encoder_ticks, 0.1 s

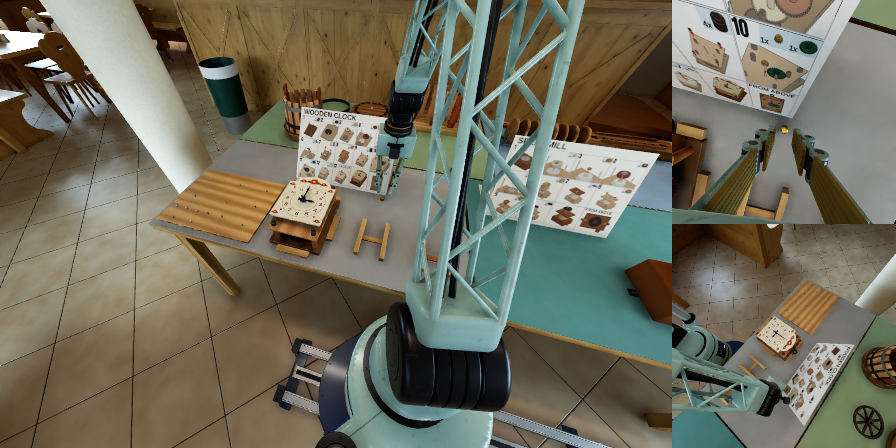R joints 34 32 122 0 27 5, 553 -346 64, 0 0 -100, -63 -78 0, 33. Torso joints 36. Base. Head -30 50. Camera 47 172 671, 55 -32 -77, -50 -87 0
2431,2408,3436,2053,2350,2103,33,36,0,0,2048,1709,2622

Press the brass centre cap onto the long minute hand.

2430,2416,3438,2051,2340,2107,33,36,0,0,2048,1709,2622
